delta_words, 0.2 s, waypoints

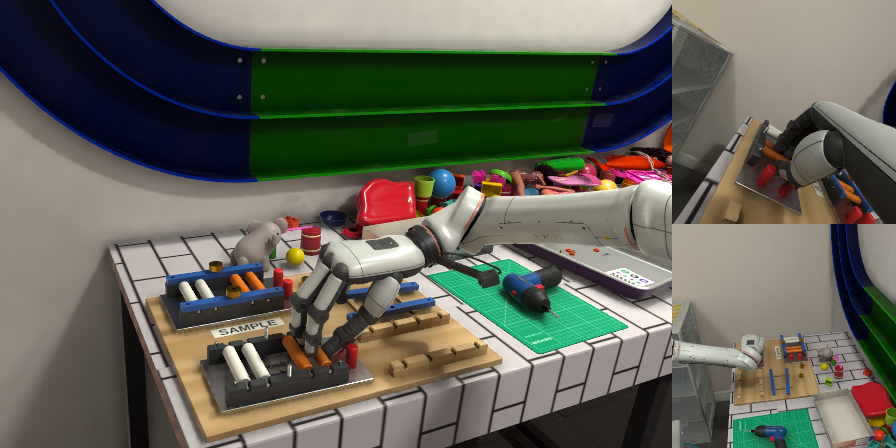R 10 486 765, -45 87 -20, -81 -49 -32, 12, tips 21 49 177, 34 82 178, 9 84 178, -14 61 79, -31 59 72. Camera 539, 2 37 93, 100 -7 0

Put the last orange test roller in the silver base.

R right 0 open 2t500498500i500501500m500501500r500500500l501500501
